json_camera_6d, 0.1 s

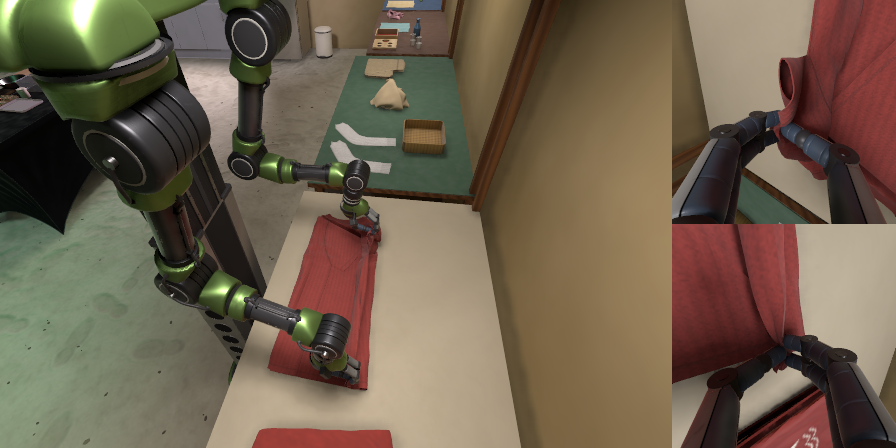R 37 408 861, 48 66 57, 86 -22 -46, 0, tips 0 -6 142, 12 7 145, -12 7 144. L 122 20 1114, 53 65 55, -83 26 49, 0, tips 0 5 142, 12 -8 145, -12 -9 145. Base. Camera 1748, -5 -69 -72
{"right": {"position": [0.037, 0.408, 0.861], "rotation": [0.177, -0.715, 0.676, 0.859, -0.224, -0.461], "gripper": 0.000, "thumb": [0.000, -0.006, 0.142], "index": [0.012, 0.007, 0.145], "middle": [-0.012, 0.007, 0.144]}, "left": {"position": [0.122, 0.020, 1.114], "rotation": [-0.175, 0.717, -0.675, -0.831, 0.260, 0.492], "gripper": 0.000, "thumb": [0.000, 0.005, 0.142], "index": [0.012, -0.008, 0.145], "middle": [-0.012, -0.009, 0.145]}, "base": [0.000, 0.000, 0.000]}

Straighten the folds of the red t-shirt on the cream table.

{"right": {"position": [0.039, 0.407, 0.860], "rotation": [0.177, -0.717, 0.674, 0.867, -0.210, -0.451], "gripper": 0.000, "thumb": [0.000, 0.008, 0.134], "index": [0.012, -0.006, 0.139], "middle": [-0.012, -0.006, 0.138]}, "left": {"position": [0.158, 0.025, 1.111], "rotation": [-0.174, 0.718, -0.673, -0.843, 0.244, 0.479], "gripper": 0.000, "thumb": [0.000, -0.009, 0.135], "index": [0.012, 0.006, 0.139], "middle": [-0.012, 0.005, 0.139]}, "base": [0.000, 0.000, 0.000]}
